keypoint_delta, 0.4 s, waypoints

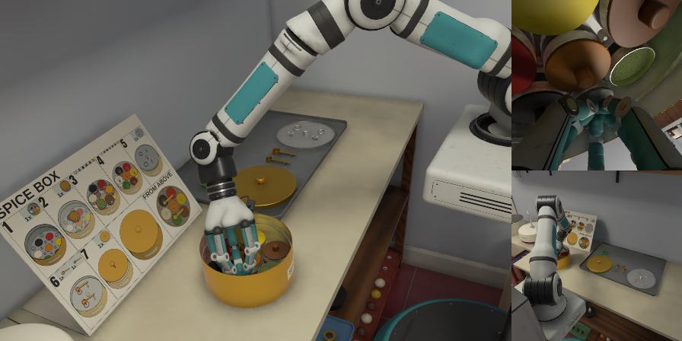R -86 644 653, 16 82 -55, 16 -58 -80, 6, tips 0 -8 146, 9 0 146, 7 9 145, -9 10 145, -11 -3 147. Base. Camera 708, -5 53 85, 100 9 0

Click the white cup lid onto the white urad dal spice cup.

R502514498500497495498503504t500504498i493499497m499497499r500499500l509502495 B500500500
